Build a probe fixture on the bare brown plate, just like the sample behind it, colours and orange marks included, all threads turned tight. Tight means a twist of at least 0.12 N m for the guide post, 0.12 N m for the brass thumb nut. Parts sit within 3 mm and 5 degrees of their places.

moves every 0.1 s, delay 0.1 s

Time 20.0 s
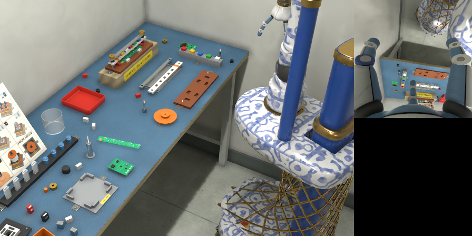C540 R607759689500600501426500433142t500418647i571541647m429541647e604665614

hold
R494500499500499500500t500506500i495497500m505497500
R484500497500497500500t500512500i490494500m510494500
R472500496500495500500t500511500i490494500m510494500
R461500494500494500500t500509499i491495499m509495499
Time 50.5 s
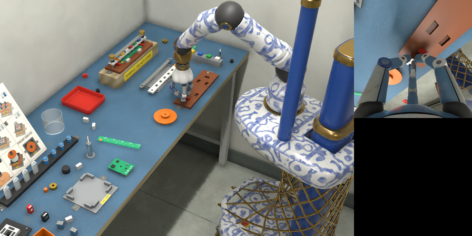C540 R504810651500600500590500457013t500487646i512507646m486507646e543692606

R501498500500506500500t500499500i501500500m499500500
Rt500498500m498500500
Rt500498499i501501499m498500499
R500500500t500497499i502501499m498501499
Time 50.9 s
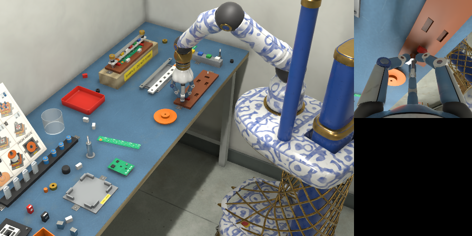C540 R505810651500600500588500452017t500484646i513508646m484507647e543692606

Rt500495500i505503500m497502500
R500500500500498500500m498503500
R500500500500489500500t500497501
R500500500500476500500
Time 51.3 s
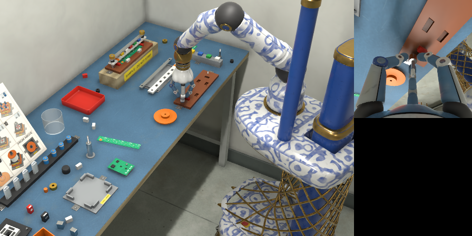C540 R504810651500600500591500458025t500480646i518510646m481510646e543691606

R500499501500461500500
R500499500500450500500
R500499500500444501500
R500500500500443501500
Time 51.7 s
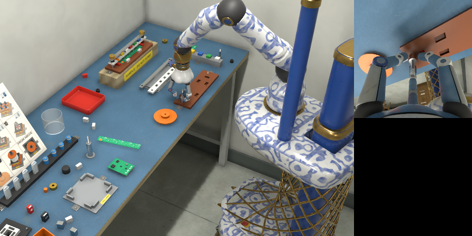C540 R504810651500600500597500524026t500479646i518511646m481510646e545688612

R500500500500443500500
R500500500500443500500
R500499500499443500500
R501499500499443500500
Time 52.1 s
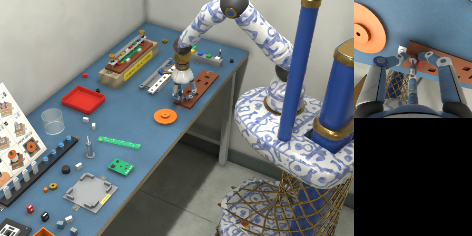C540 R504810651500600500547500588027t500479646i518511646m481510646e548686620

R500499500499443501500
R500500500499443501500
R500500501500443500500
R500500500500443500500
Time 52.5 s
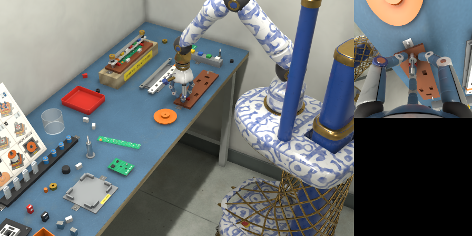C540 R505810652500600500465500594027t500479646i518511646m481510646e551685627

R500499500499443500500
R500499500499443500500
R500500500500444501500
R500500500500443501500
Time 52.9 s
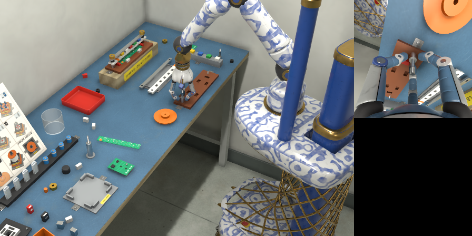C540 R504810651500600500407500536027t500479646i518511646m481510646e554684634

R501500500499443500500
R500500500499443500500e505501514
R500500500500443500500
R500500500500444500500
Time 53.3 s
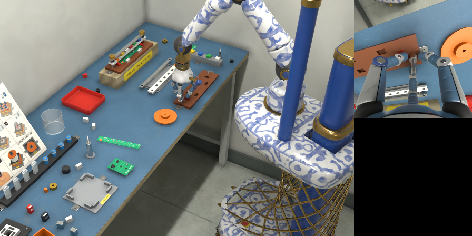C540 R504810651500600500411500455027t500479646i518511646m481510646e556685640

R500500500500443500500
R500499501500442501500
R500499500500443501500
R501500500500444500500t500502500i498499500m502499500
